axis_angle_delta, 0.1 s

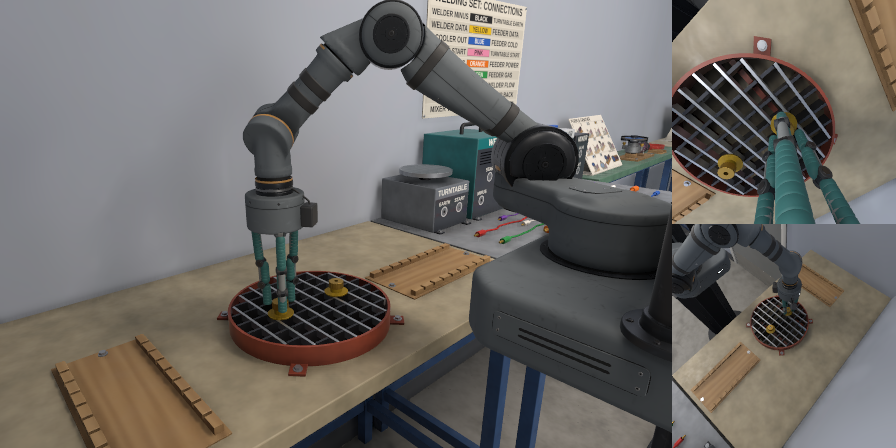R 502 217 68, 0 0 -100, -8 100 0, 34. Base. Camera -123 631 440, 72 -63 -30, -66 -75 -1

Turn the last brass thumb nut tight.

position: 0.0 0.0 0.0; rotation: 0.00 0.00 1.00 4.1; gripper: 0.0
base: 0.0 0.0 0.0
